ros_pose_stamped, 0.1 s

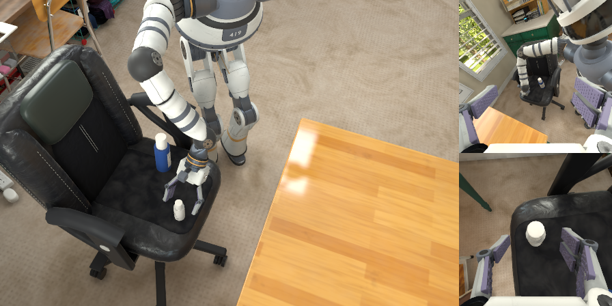R 492 -363 600, 30 -47 -83, -81 -58 4, 87. L 307 118 1187, -15 -87 -46, -87 33 -35, 120. Camera 1082 -514 1687, -52 27 -81, 42 91 4
right_pose: {position: {x: 0.4919, y: -0.3627, z: 0.6004}, orientation: {x: 0.854, y: -0.431, z: 0.250, w: 0.151}}
right_gripper: {position: 0.0867}
left_pose: {position: {x: 0.3069, y: 0.1177, z: 1.1869}, orientation: {x: 0.408, y: -0.751, z: 0.408, w: 0.321}}
left_gripper: {position: 0.1200}

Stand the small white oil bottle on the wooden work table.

right_pose: {position: {x: 0.5011, y: -0.3770, z: 0.5754}, orientation: {x: 0.856, y: -0.427, z: 0.251, w: 0.150}}
right_gripper: {position: 0.0467}
left_pose: {position: {x: 0.3069, y: 0.1175, z: 1.1869}, orientation: {x: 0.407, y: -0.751, z: 0.408, w: 0.321}}
